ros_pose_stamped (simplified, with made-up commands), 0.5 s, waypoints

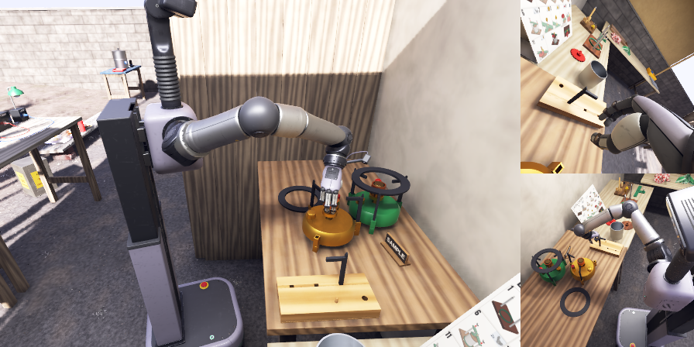R 453 -360 219, -1 -1 -100, -63 -77 1, 21, tips 13 22 105, 20 56 106, 5 56 105, -8 34 55. Base. Camera 67 -952 697, 25 84 -48, 96 -28 -1
pose: {position: {x: 0.4529, y: -0.3604, z: 0.2187}, orientation: {x: 0.942, y: -0.336, z: 0.000, w: 0.007}}
gripper: {position: 0.0214}
thumb: {thumb_x: 0.0128, thumb_y: 0.0221, thumb_z: 0.1045}
index: {index_x: 0.0201, index_y: 0.0561, index_z: 0.1058}
middle: {middle_x: 0.0052, middle_y: 0.0560, middle_z: 0.1052}
ring: {ring_x: -0.0081, ring_y: 0.0335, ring_z: 0.0550}
base: {forward: 0.0000, left: 0.0000, turn_left: 0.000}

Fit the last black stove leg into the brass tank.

pose: {position: {x: 0.4197, y: -0.4671, z: 0.2046}, orientation: {x: 0.991, y: -0.135, z: 0.001, w: 0.002}}
gripper: {position: 0.0215}
thumb: {thumb_x: 0.0128, thumb_y: 0.0217, thumb_z: 0.1045}
index: {index_x: 0.0201, index_y: 0.0559, index_z: 0.1057}
middle: {middle_x: 0.0051, middle_y: 0.0568, middle_z: 0.1052}
ring: {ring_x: -0.0081, ring_y: 0.0336, ring_z: 0.0542}
base: {forward: -0.0001, left: -0.0001, turn_left: 0.000}
